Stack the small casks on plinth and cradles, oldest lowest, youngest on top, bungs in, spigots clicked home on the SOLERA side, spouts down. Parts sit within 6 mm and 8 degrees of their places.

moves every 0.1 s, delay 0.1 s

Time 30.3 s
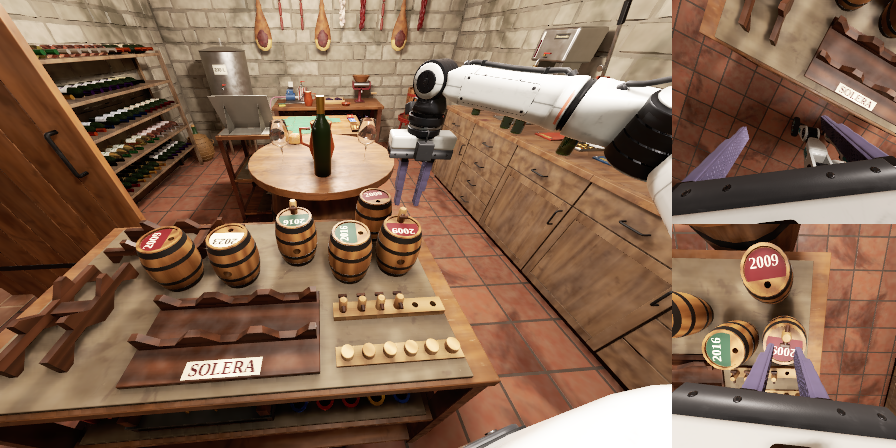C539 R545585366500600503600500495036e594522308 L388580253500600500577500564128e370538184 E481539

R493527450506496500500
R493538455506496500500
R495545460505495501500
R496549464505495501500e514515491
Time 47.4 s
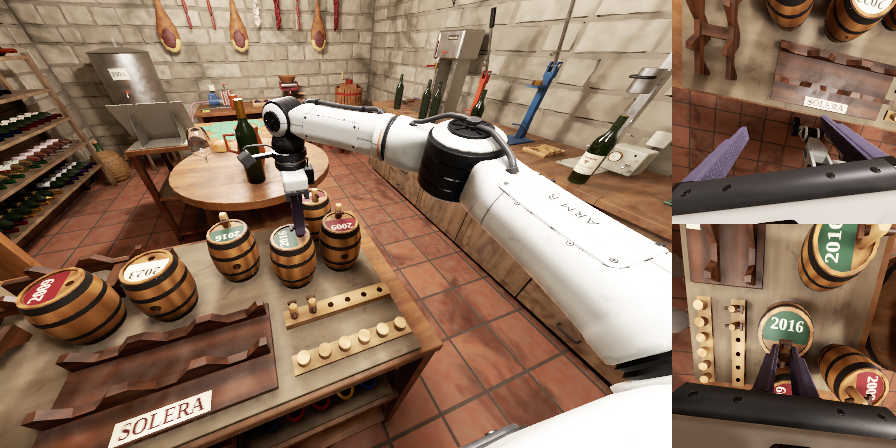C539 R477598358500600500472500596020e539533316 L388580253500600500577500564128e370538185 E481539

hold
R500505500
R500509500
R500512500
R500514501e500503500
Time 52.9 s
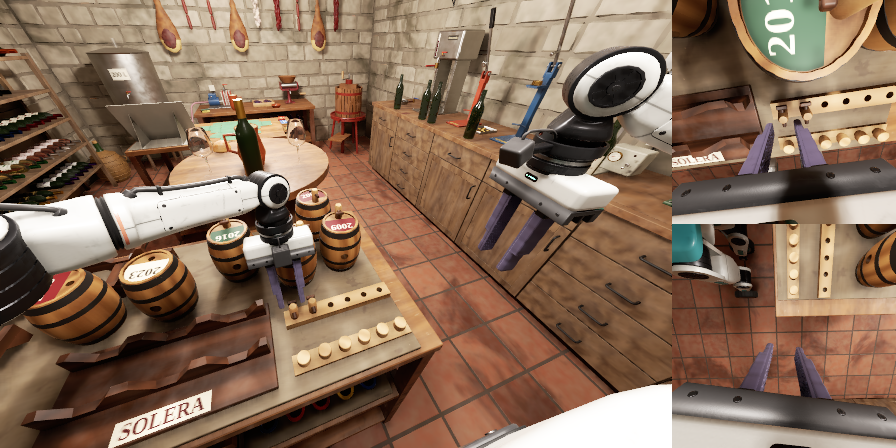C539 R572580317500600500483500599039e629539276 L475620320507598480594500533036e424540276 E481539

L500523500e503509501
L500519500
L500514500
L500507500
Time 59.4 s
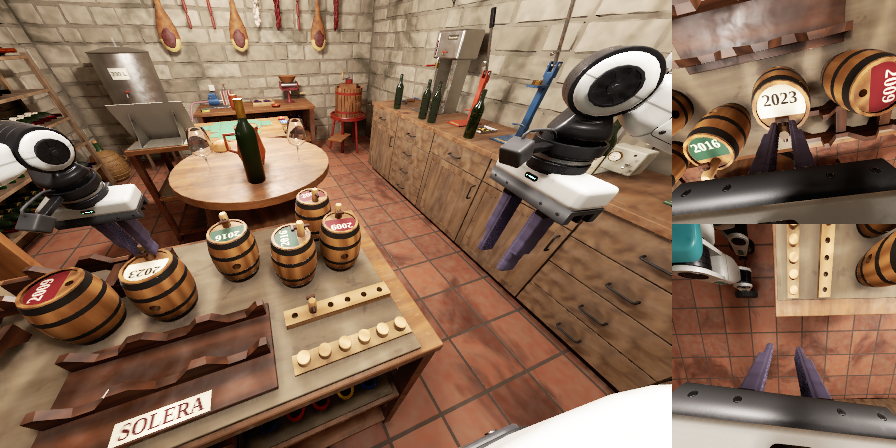C539 R572580317500600500483500599039e629539276 L392598338494598521404500472019e385534249 E481539

hold
hold
hold
L500498500500500500516
hold
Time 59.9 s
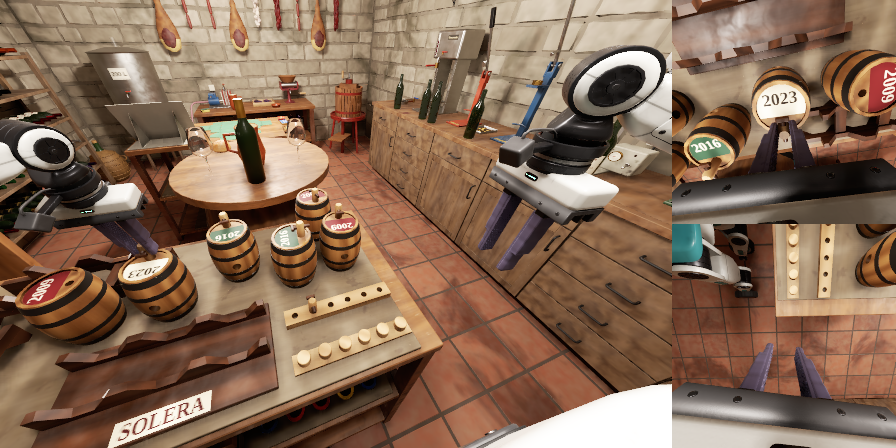C539 R572580317500600500483500599039e629539276 L392598338494598520404500472019e385534249 E481539

hold
hold
hold
hold
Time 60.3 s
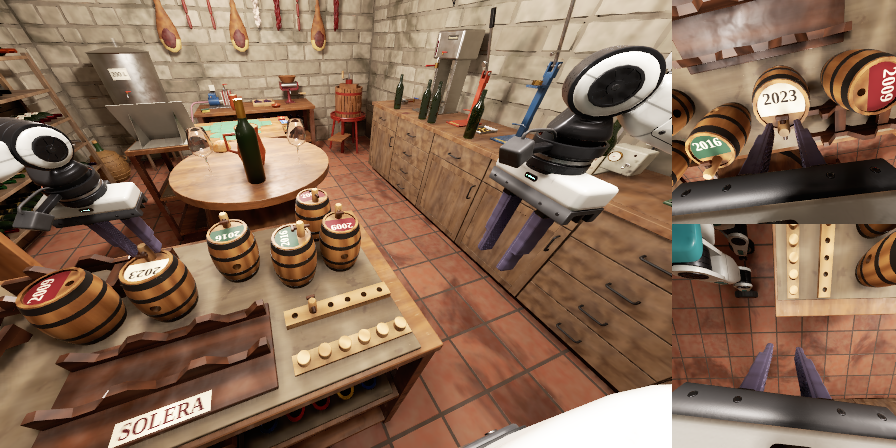C539 R572580317500600500483500599039e629539276 L392597338494598521404500472035e385533250 E481539

L500500500
L500493500
L500484500
L502473499
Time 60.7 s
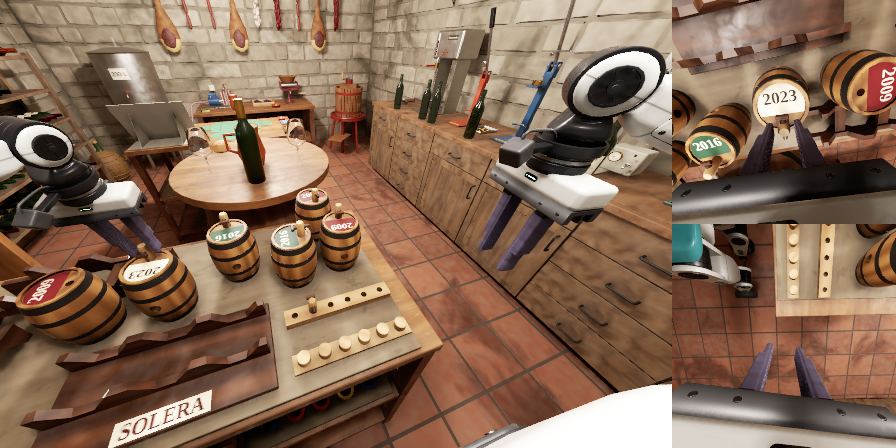C539 R572580317500600500483500599039e629539276 L392596338494598520404500472035e386533250 E481539

L507467499
L526483497
L545505494e503498503
L555518492e505500506
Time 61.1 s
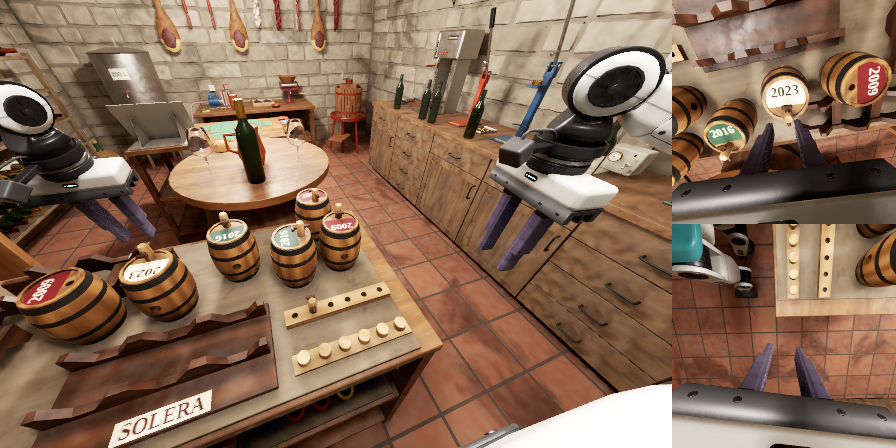C539 R572580317500600500483500599039e629539276 L397585337494598521404500472035e387529250 E481539

L556521492500499500500e508502510
L556522492e510504512
L556522492499499499500e514505516
L556521492499499499500e517506518
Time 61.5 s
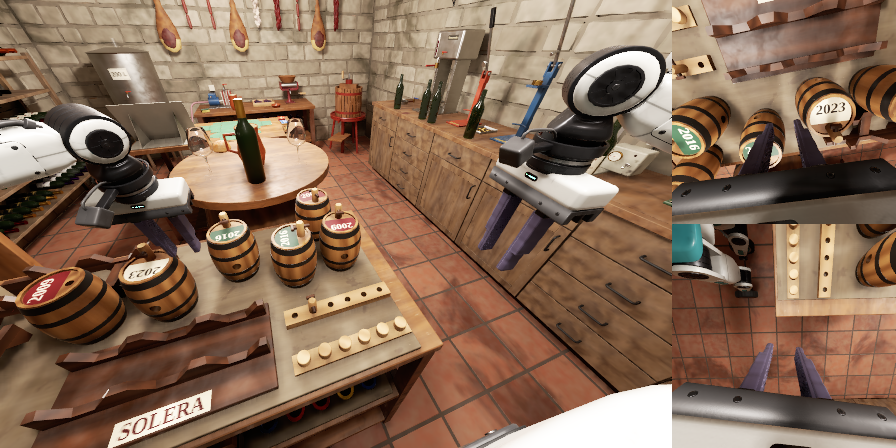C539 R572580317500600500483500599039e629539276 L418593334493598521404499471035e390529254 E481539

L556521492e520505519
L556521492500499500500
L556521493
L556521492500499499500
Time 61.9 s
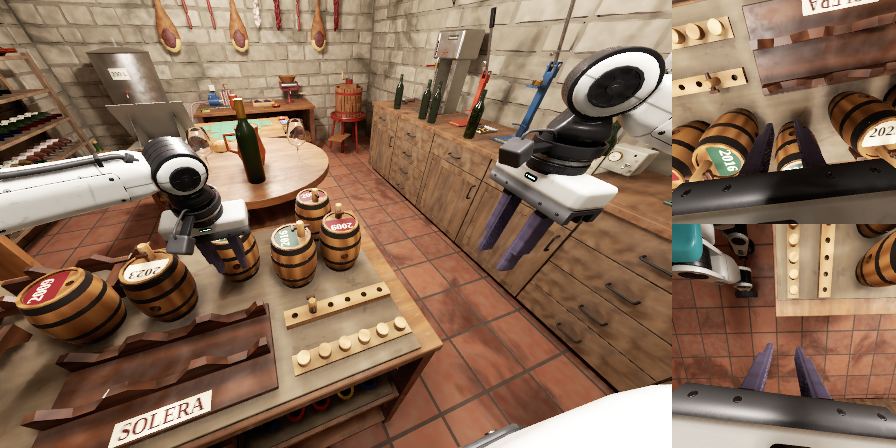C539 R572580317500600500483500599039e629539276 L446603330493598520405499469035e399532263 E481539

L555521492500499499500
L555521492500499500500e537508520
L554521493e539508518
L547517494e535508514
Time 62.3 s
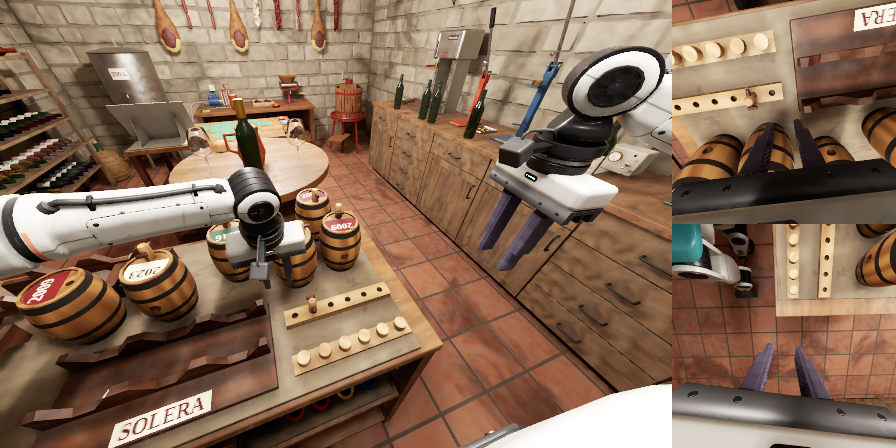C539 R572580317500600500483500599039e629539276 L467612327493598520405500468035e414536272 E481539

L535513495
L519507497
hold
hold
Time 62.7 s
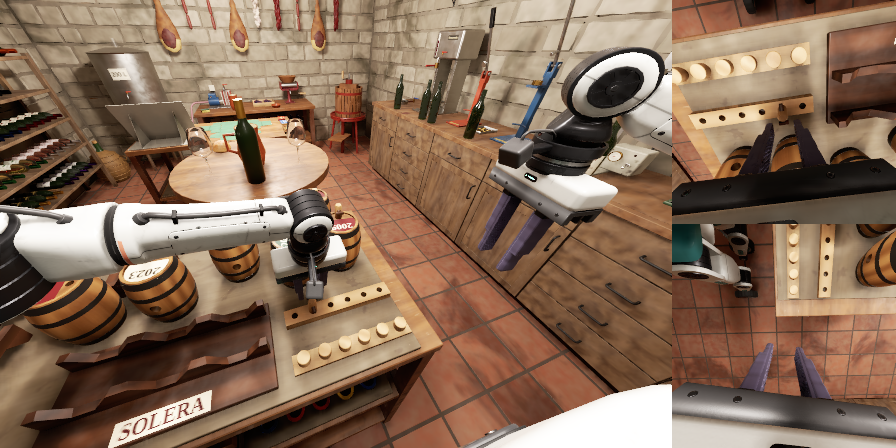C539 R572580317500600500483500599039e629539276 L485619325492598519405499467035e426539276 E481539

hold
L500511500
L500521499
L500524500
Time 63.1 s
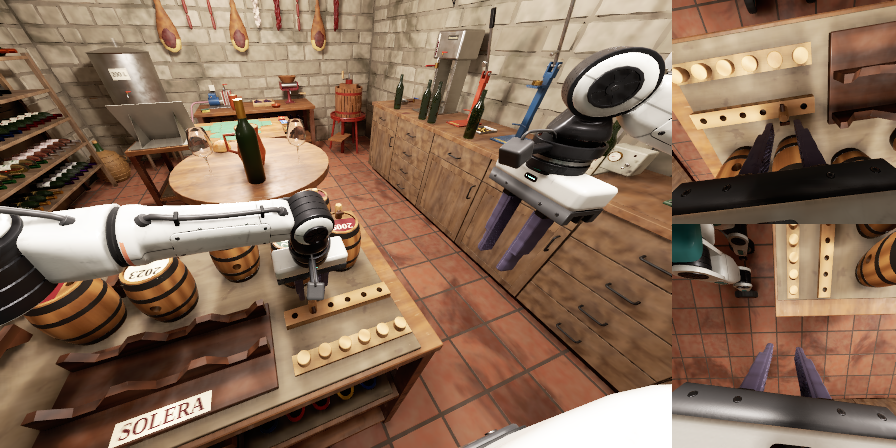C539 R572580317500600500483500599039e629539276 L486620325493598520405500467035e426540277 E481539

L500523500
L500519500
L500514500
L500507500
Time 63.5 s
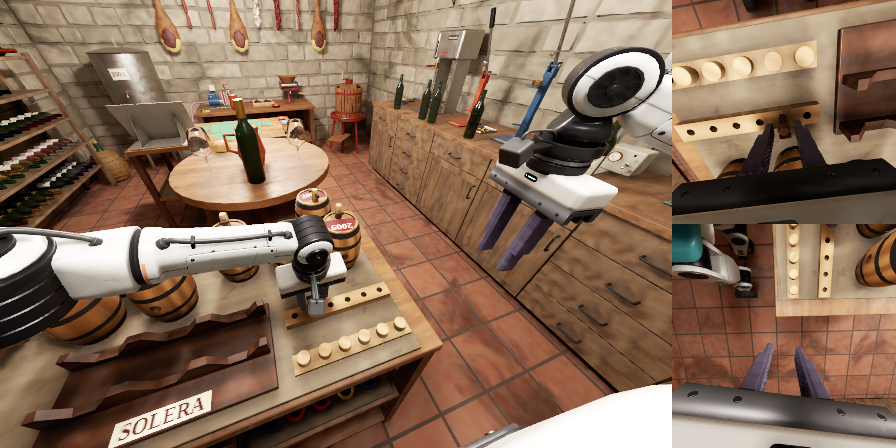C539 R572580317500600500483500599039e629539276 L486630325493598519405500467035e427546277 E481539

hold
L500500500
hold
L500500500500500500465
hold
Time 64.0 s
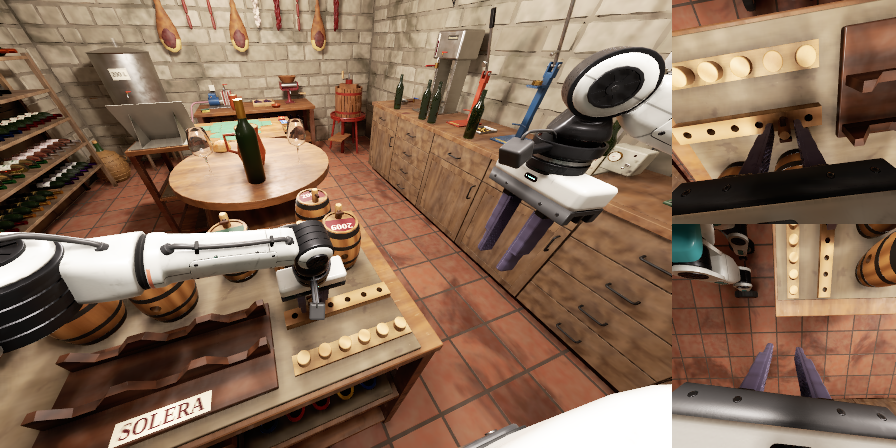C539 R572580317500600500483500599039e629539276 L486632325493598520405500467035e427547277 E481539

hold
hold
hold
hold
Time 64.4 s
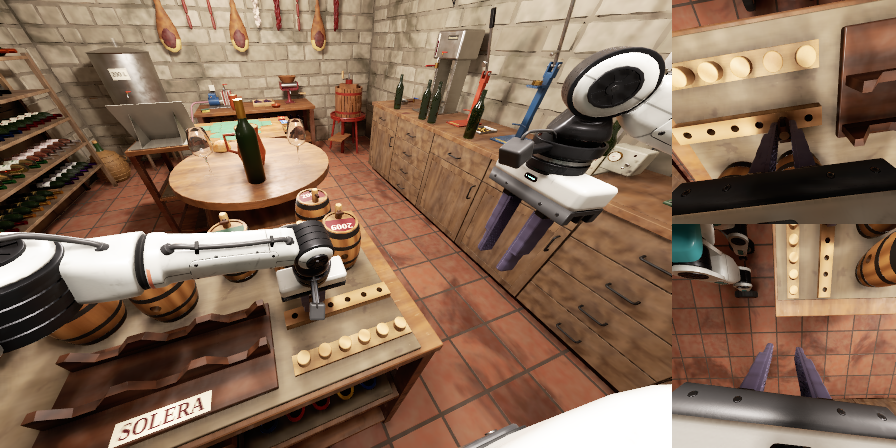C539 R572580317500600500483500599039e629539276 L486632325493598520405500467019e427547277 E481539

L500499500
L500493500
L499484500
Re500500499 L494473500500499500500e492482498
L487465500500497499500e486479496
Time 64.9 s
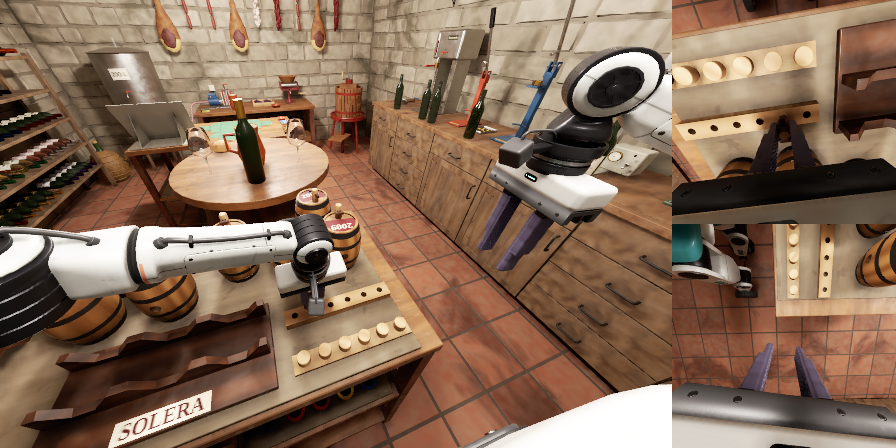C539 R572580317500600500483500599039e629539276 L486629325493598520405500467019e426545277 E481539

L471463499499491499500e475478491
L456466499498485499500e468481487
L450466499497480498500e468482485
L449466498497477498500
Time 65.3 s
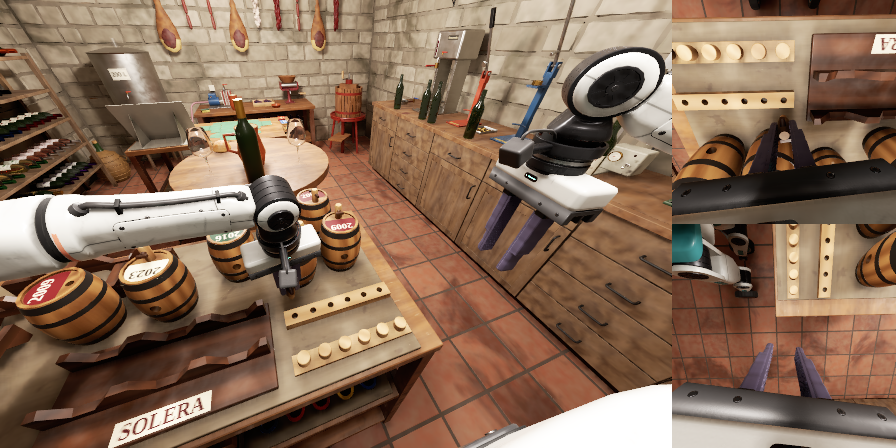C539 R572580317500600500483500599039e629539276 L471612324492598517412501452019e416536273 E481539

L449466498498476499500
L450466499498475499500
L449466499498475500500
L449466499498475500500e483483483
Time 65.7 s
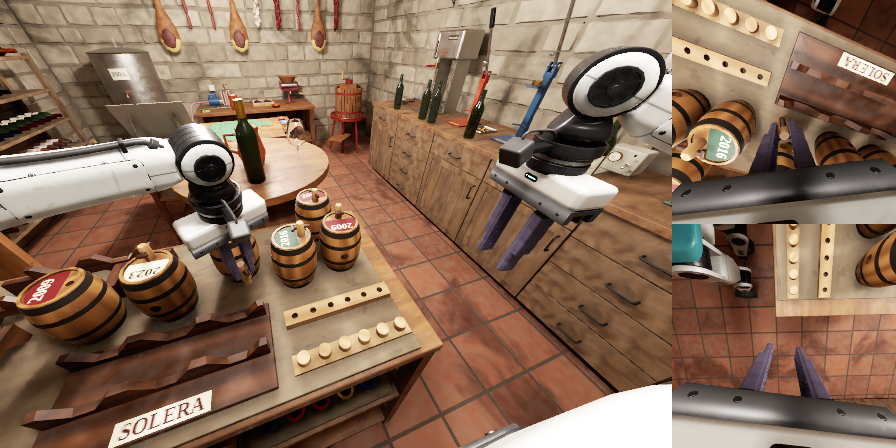C539 R572580317500600500483500599039e629539276 L449596324489599511436502423019e403529265 E481539

L447470498498475500500e484484483
L445474498498475501500
L442482498499475502500
L441489499499475502500
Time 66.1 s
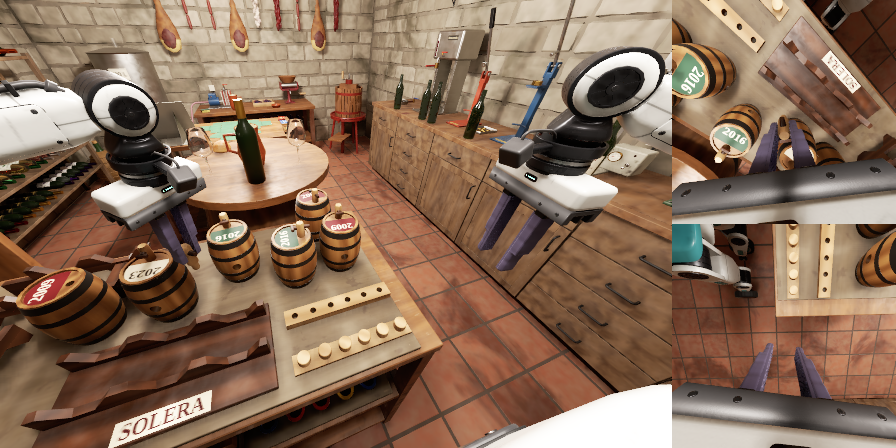C539 R572580317500600500483500599039e629539276 L425584323487599504469500405019e395523257 E481539

L439497499499475502500e489500488
L439502499500476503500e490501489
L439505499500476503500e492503492
L439506498500476504500
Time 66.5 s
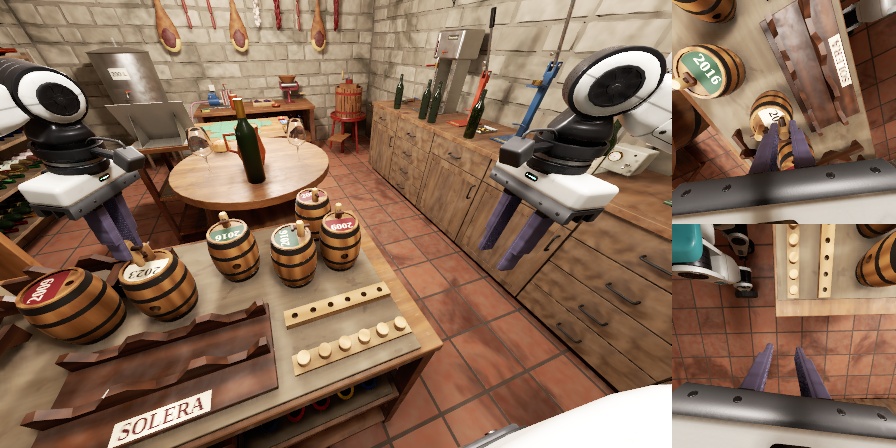C539 R572580317500600500483500599039e629539276 L398583322484599497506498400019e390523252 E481539

L439506499500478504500
L441506499501482503500
L450505499501489502500
L461504499500495502500
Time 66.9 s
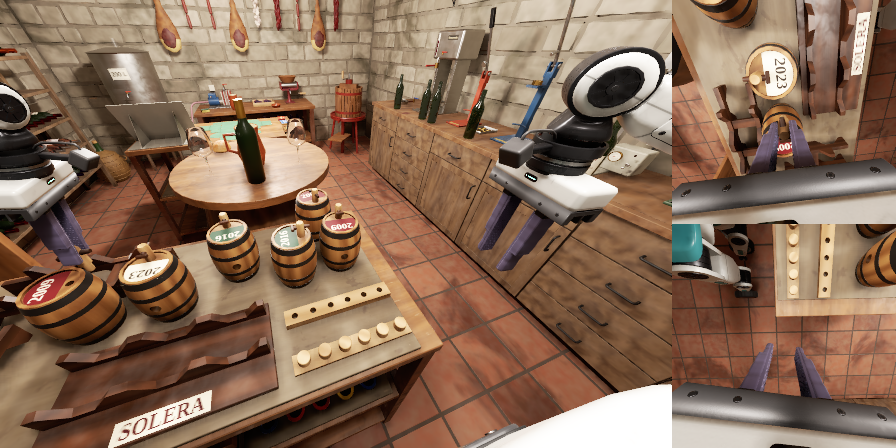C539 R572580317500600500483500599039e629539276 L375585321482598492534499406019e389526252 E481539

L479502501
hold
hold
L501500500
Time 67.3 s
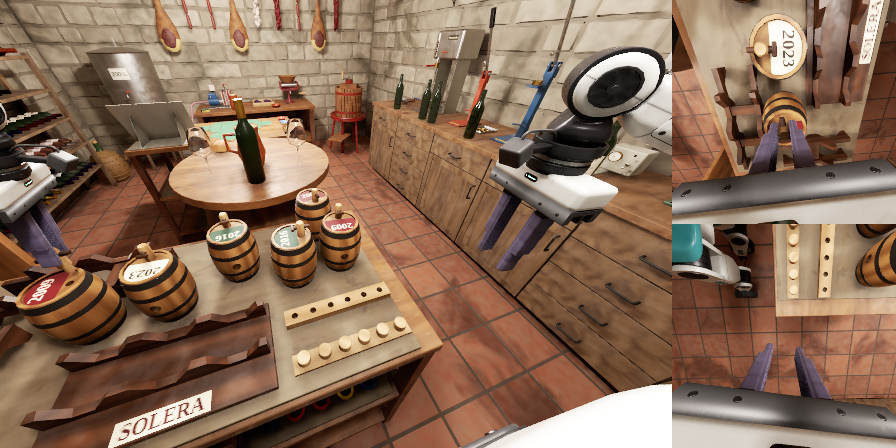C539 R572580317500600500483500599039e629539276 L365586321481598491539499408019e390528253 E481539

L500500500
L499501500
L495505498500499500500
L490510496
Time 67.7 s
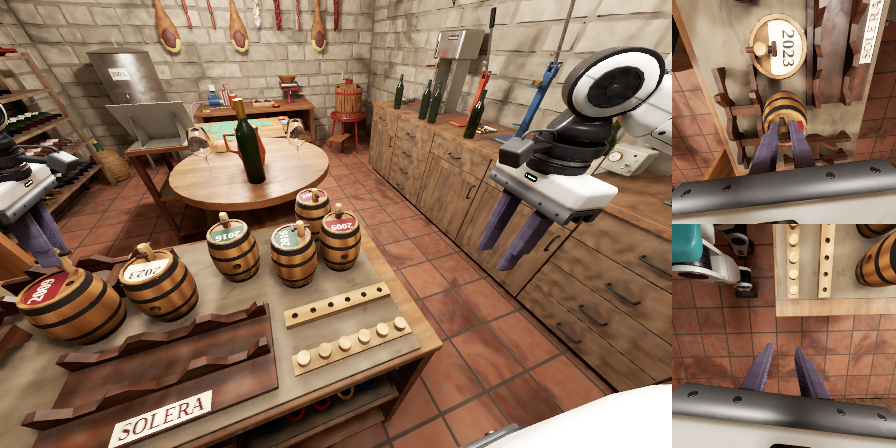C539 R572580317500600500483500599039e629539276 L364586321481598491538499408019e390528253 E481539

L489513496501499500500
L490514496
L494512498e497502498
L498511499
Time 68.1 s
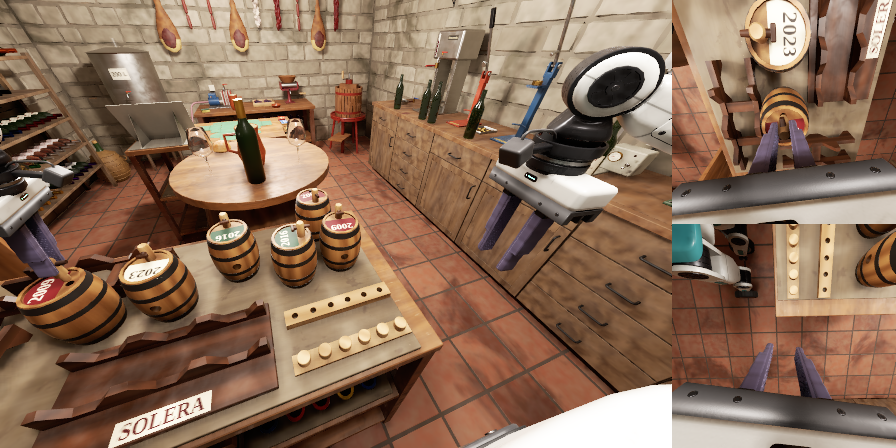C539 R572580317500600500483500599039e629539276 L360592319481598492540500408019e387531251 E481539

L500510500
L500510499
L500510500
L500508500
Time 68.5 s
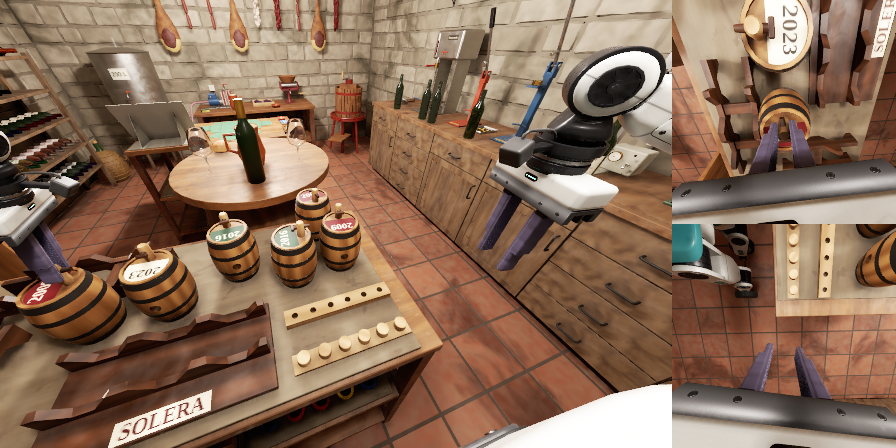C539 R572580317500600500483500599039e629539276 L360597319481598492540500408019e387532251 E481539

L500504501
hold
L500501500
hold
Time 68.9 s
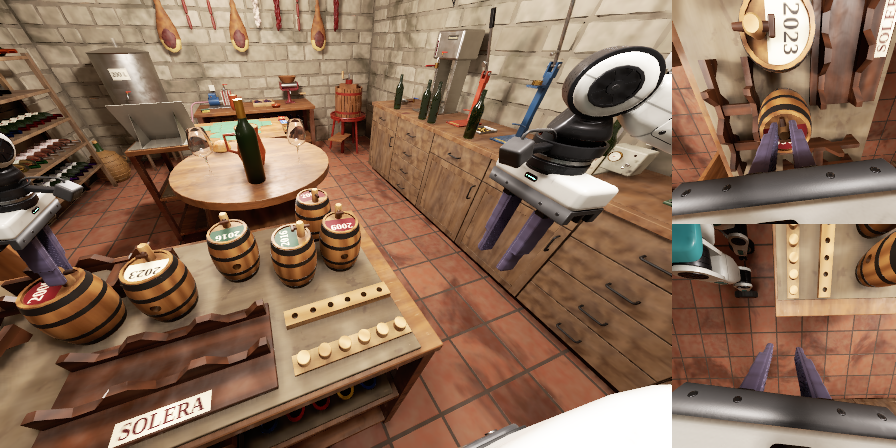C539 R572580317500600500483500599039e629539276 L359598319481598492540500408019e386533251 E481539

hold
L500505500
L499508500
L499511499
L499513499499500500500
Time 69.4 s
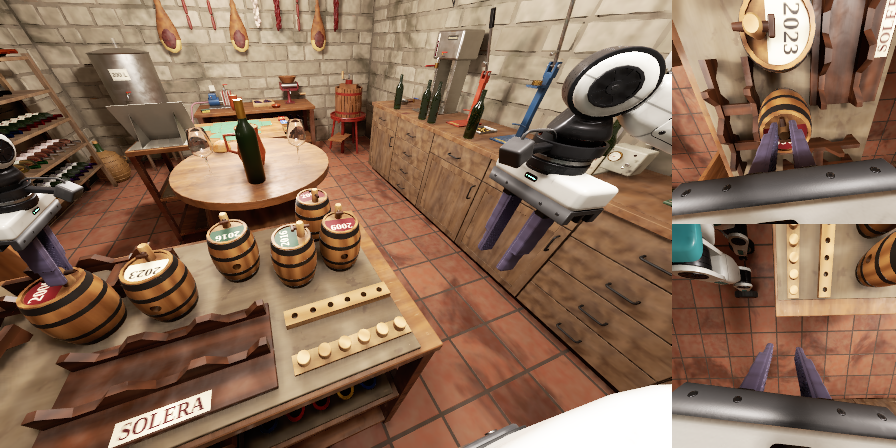C539 R572580318500600500483500599039e628539276 L359598319481598492540501408019e386533251 E481539

L499514499
L499512500
L499508500
L500503500
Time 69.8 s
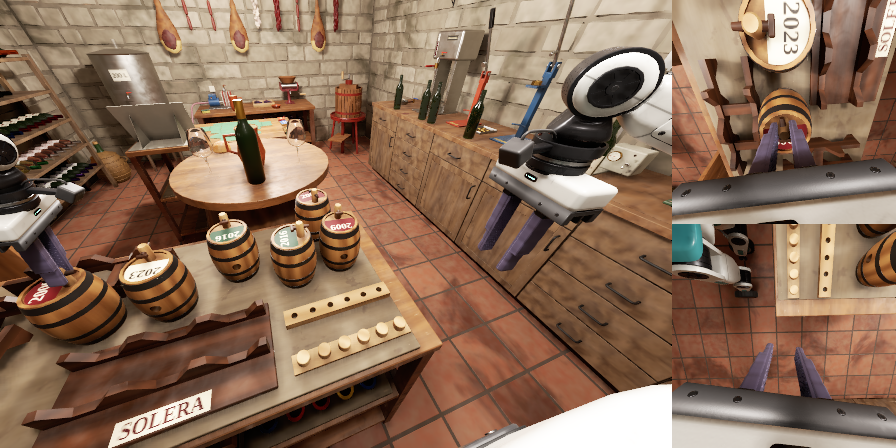C539 R572580318500600500483500599039e628539276 L359598320480598492540501408019e386533252 E481539

L500499500
L500497500
L500496500
hold
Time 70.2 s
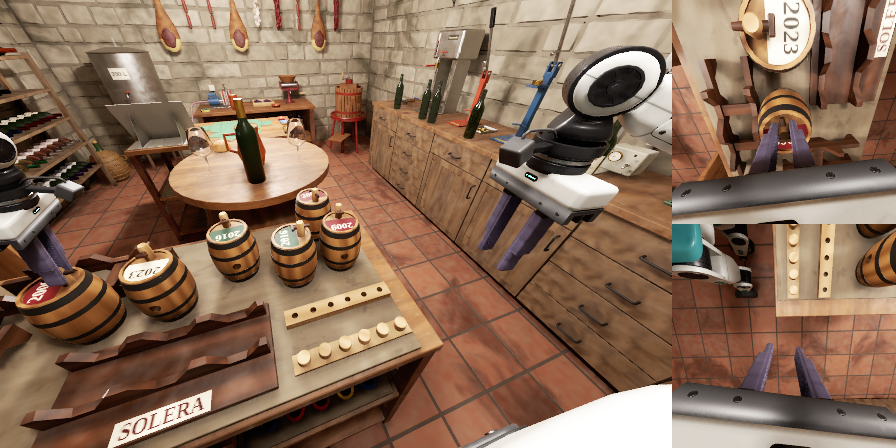C539 R572580317500600500483500599039e629539276 L360598319481598492540500408019e387533251 E481539

hold
hold
L500498500500500501540
L500498500500500501540
L500498500500500500540
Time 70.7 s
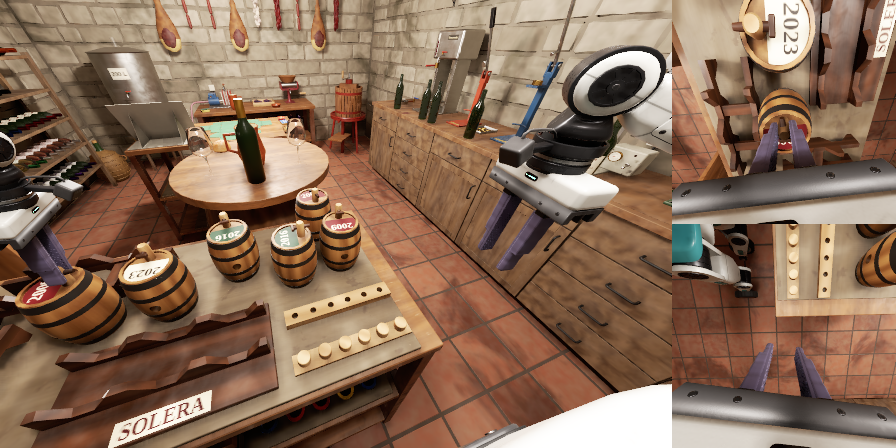C539 R572580317500600500483500599039e629539276 L360598319481598492540500408019e387533251 E481539

L501498500500500500540
L501498500500500501540
L500500499500500501540
L499501499500500500540
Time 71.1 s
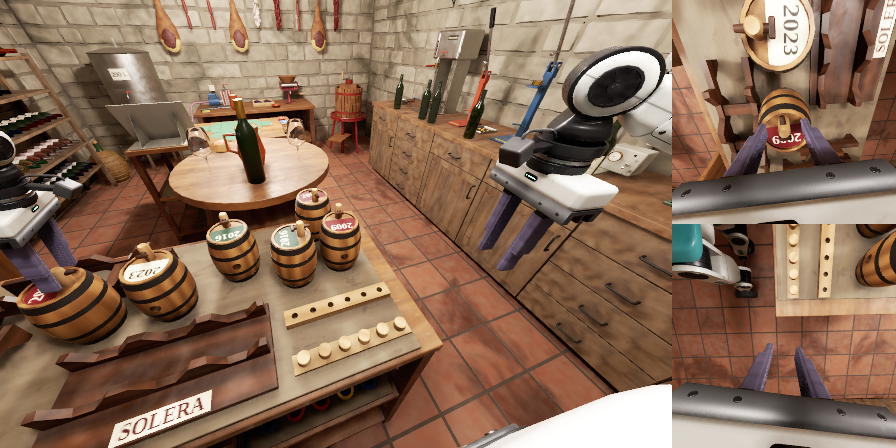C539 R572580317500600500483500599039e629539276 L360597319481598492540500408059e387533251 E481539

L500501500500500500540
L501500500500500500540
L500500500499500500540
L499500500500500500530
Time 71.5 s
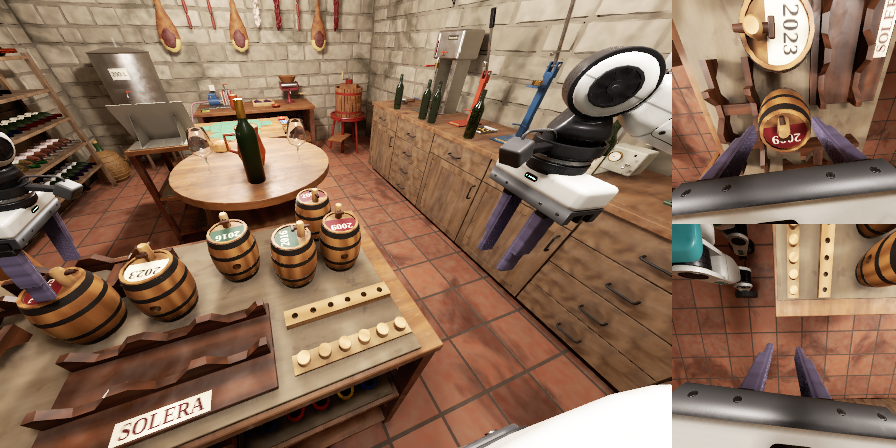C539 R572580317500600500483500599039e629539276 L360597319481598492540500408098e386533251 E481539

L500501500500500500500
L500500500
hold
L500499500
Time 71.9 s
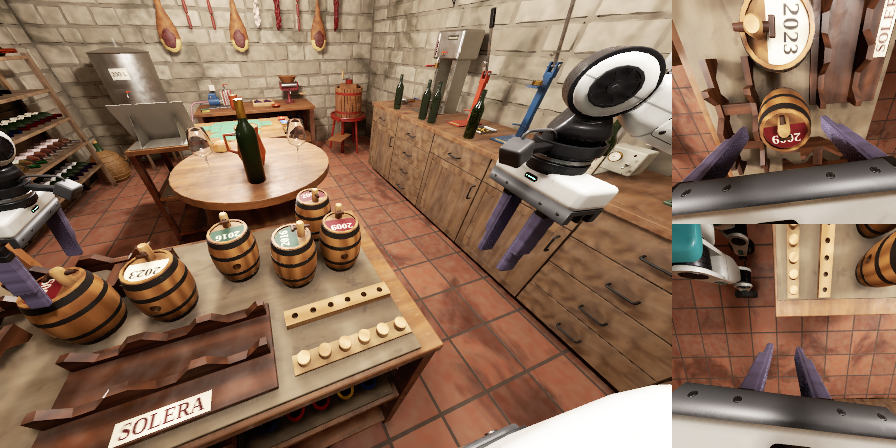C539 R572580317500600500483500599039e629539276 L360597319481598492540500408128e387533251 E481539

L500494500
L500487500
L500477500
L500472499500500499500
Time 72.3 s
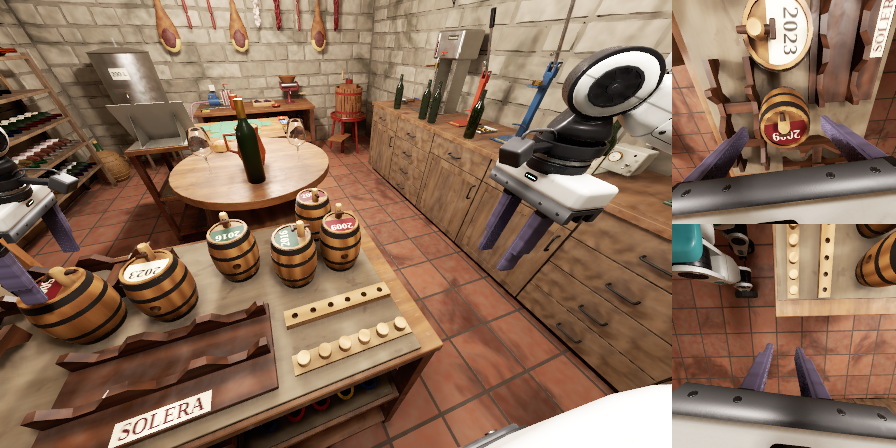C539 R572580317500600500483500599039e629539276 L360593319481598492540500408128e387532251 E481539

L498487499501500497500
L497505499502501496500
L497510499501501497500
hold
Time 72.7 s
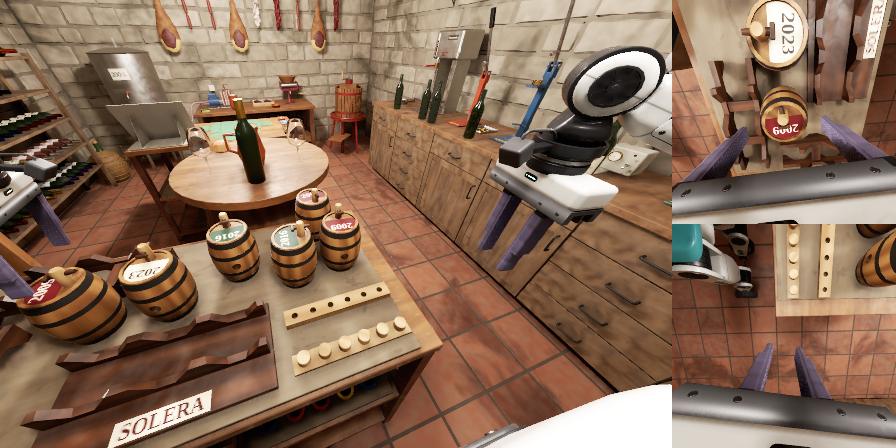C539 R572580317500600500483500599039e629539276 L359590319485599493539500408128e387530251 E481539

hold
hold
L498512499e498502498
L497525499e497506497
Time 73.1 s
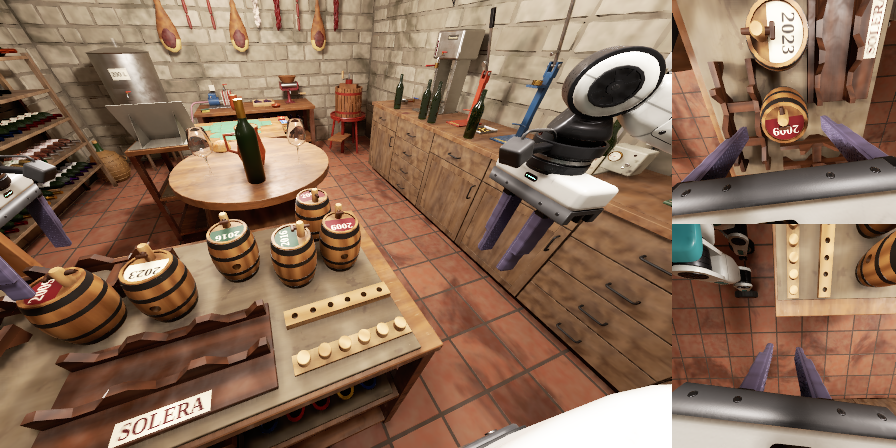C539 R572580317500600500483500599039e629539276 L359590319485599494539500408128e387530250 E481539

L495534499
L495537498
L494539497
L494538498
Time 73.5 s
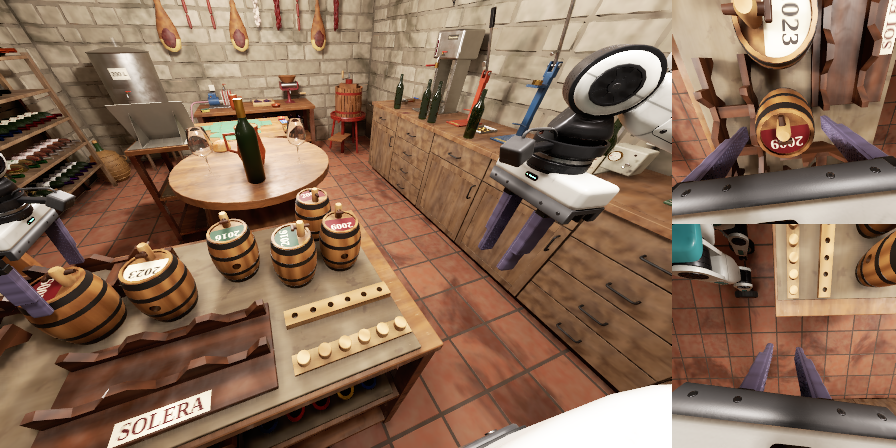C539 R572580317500600500483500599039e629539276 L357605318485599493539500408128e385535250 E481539

L495533498
L497526499
L497519499
L498513499
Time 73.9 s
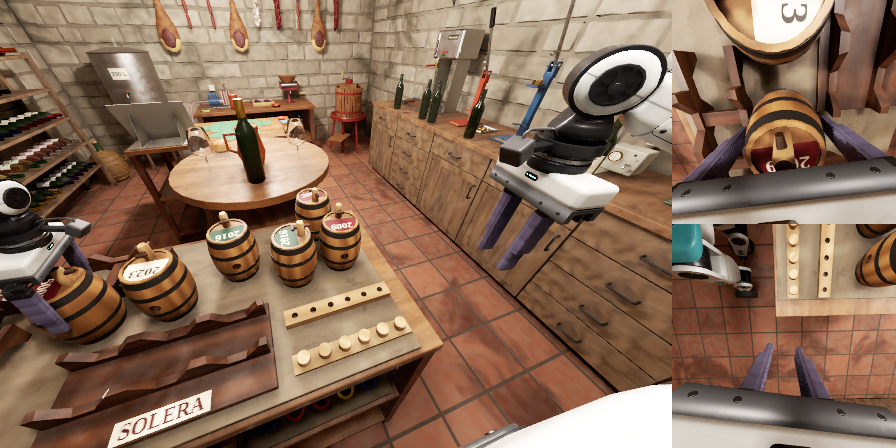C539 R572580317500600500483500599039e629539276 L355618317485599493539500408128e385542250 E481539

L499506500
L500502500
hold
hold
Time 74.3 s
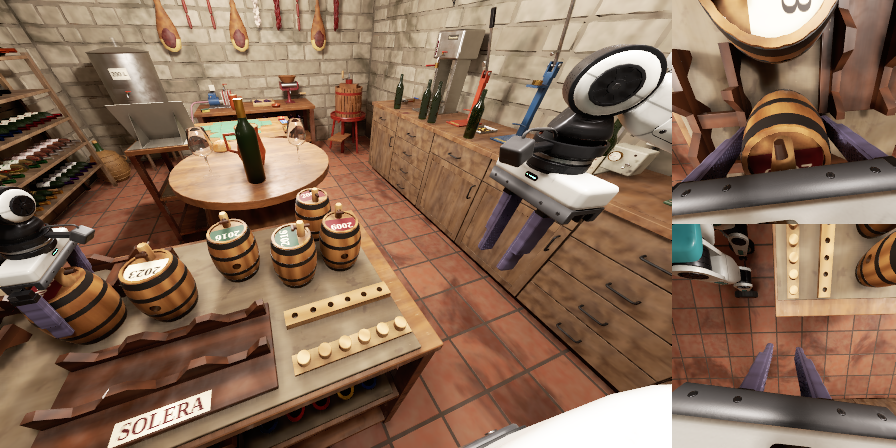C539 R572580317500600500483500599039e629539276 L354621317485599494539500408128e385544250 E481539

L500500500500500500460
L500500500500500500460
L500500500500500500460
hold
L500500500500500500460
L500500500500500500490
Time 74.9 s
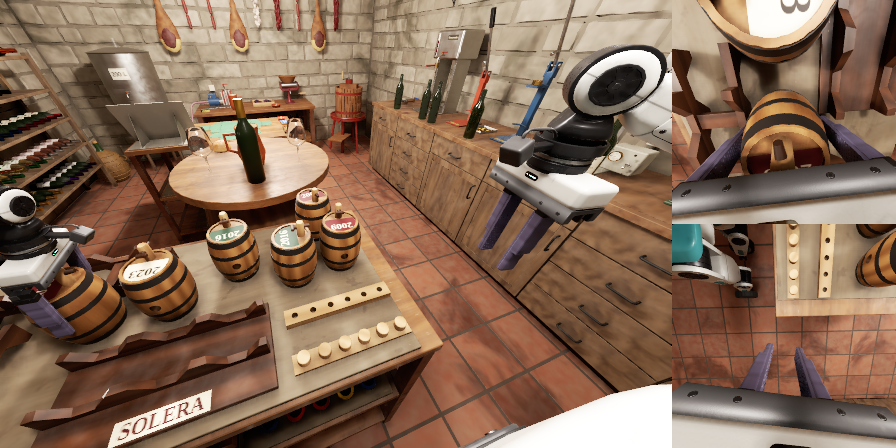C539 R572580317500600500483500599039e629539276 L354621317485599494539500408123e385544250 E481539

L500499500501500500490
L500492500500500500490
L500484499501500500500
L504477492503503501500
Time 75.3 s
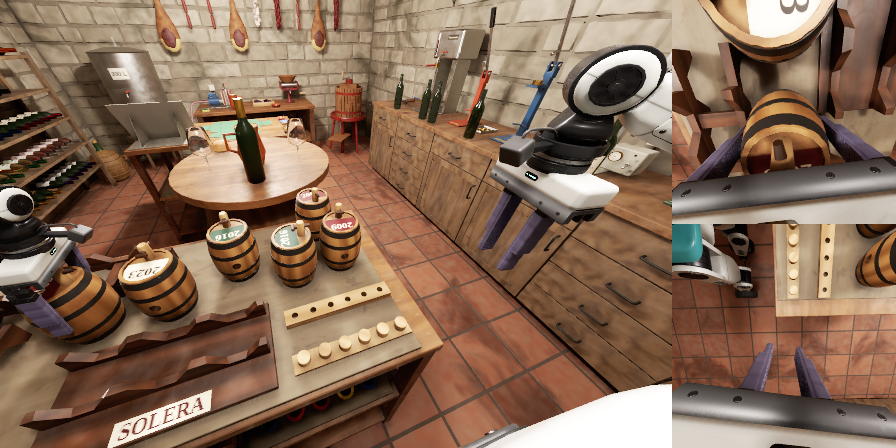C539 R572580317500600500483500599039e629539276 L355621317485599494539500408123e385544249 E481539

L507473483506507502500e474481458
L502474481511514505500e471482446
L498477485515520508500
L502482490516523510500
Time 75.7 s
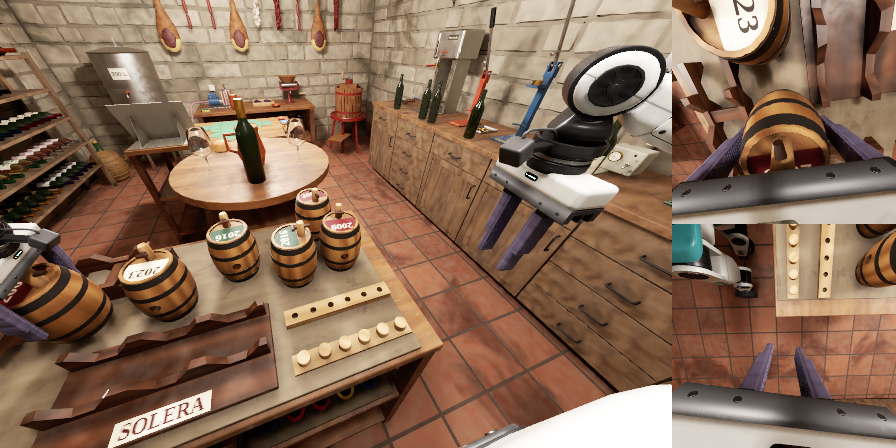C539 R572580317500600500483500599039e629538276 L356610311479597510524515404123e375537233 E481539

L509484494516523512500
L518490491516522514500
L525496486515521515500
L528498484515520516500
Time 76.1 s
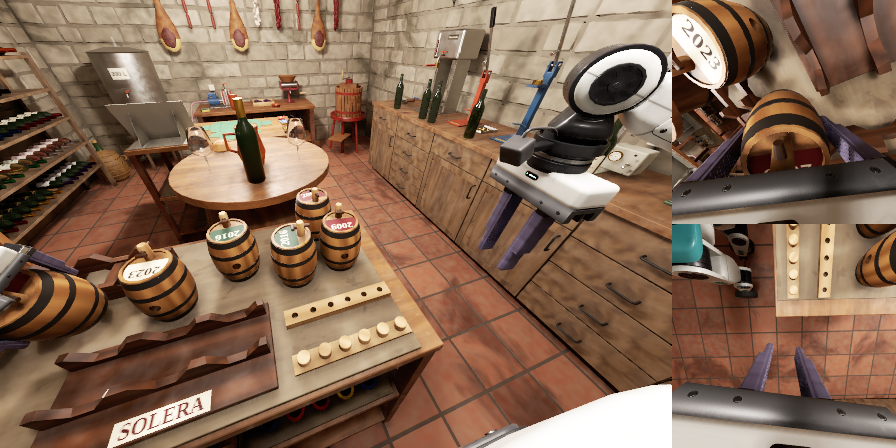C539 R572579317500600500483500599039e629539276 L360605307468585542485539409123e368538207 E481539

L529498484515519518500
L529497484514518520500
L529497484513517520500
L527496485512515520500
